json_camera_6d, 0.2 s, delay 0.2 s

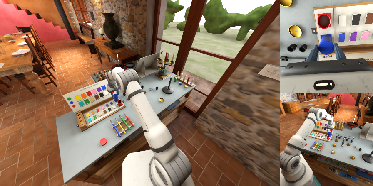R -239 22 916, 1 73 69, -79 43 -44, 46. Base. Camera 745, 0 -73 -68
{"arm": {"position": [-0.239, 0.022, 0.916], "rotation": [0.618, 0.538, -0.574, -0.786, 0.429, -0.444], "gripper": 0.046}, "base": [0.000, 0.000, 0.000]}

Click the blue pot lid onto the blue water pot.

{"arm": {"position": [-0.239, 0.025, 0.921], "rotation": [0.618, 0.540, -0.572, -0.786, 0.431, -0.443], "gripper": 0.036}, "base": [0.000, 0.000, 0.000]}
